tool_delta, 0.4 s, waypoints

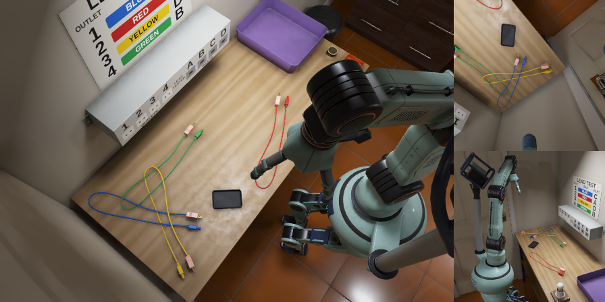R 163 602 223, 0 100 0, -32 0 -95, 142, tips 0 -82 147, 71 41 147, -71 41 147. Base. Camera 1978, 4 92 39, 100 -4 0

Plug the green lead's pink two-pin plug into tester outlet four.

R500501500500500500500 B536561500
